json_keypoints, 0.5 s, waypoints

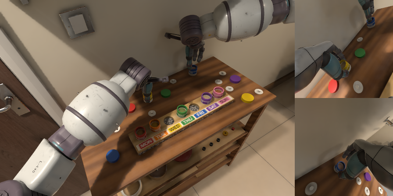R 817 -200 75, -1 0 -100, 50 -87 0, 56, tips 21 19 154, 30 96 155, 6 96 155. L 765 92 44, 0 1 -100, -90 43 0, 33, tips 22 -31 153, 30 -86 155, 5 -84 154. Camera 245 283 609, 65 -23 -73, -45 -89 -11
{"right": {"points": [817.9, -199.4, 195.1, 797.6, -166.6, 75.3, 835.7, -232.6, 75.0], "thumb": [21.2, 19.4, 153.6], "index": [30.1, 95.7, 154.8], "middle": [6.0, 96.3, 154.9]}, "left": {"points": [764.3, 91.0, 163.6, 740.6, 103.1, 43.6, 788.8, 80.2, 43.6], "thumb": [21.5, -31.2, 152.9], "index": [29.8, -86.1, 154.8], "middle": [5.5, -83.5, 154.4]}}

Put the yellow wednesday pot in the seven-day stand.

{"right": {"points": [817.0, -200.2, 192.1, 797.2, -167.3, 72.2, 835.6, -233.3, 72.1], "thumb": [21.1, 19.6, 153.8], "index": [30.1, 95.7, 154.7], "middle": [6.0, 95.9, 154.9]}, "left": {"points": [678.7, 84.2, 191.0, 661.4, 92.9, 71.0, 696.1, 76.4, 70.9], "thumb": [23.3, -52.9, 147.5], "index": [29.8, -69.8, 150.9], "middle": [5.8, -77.7, 152.4]}}
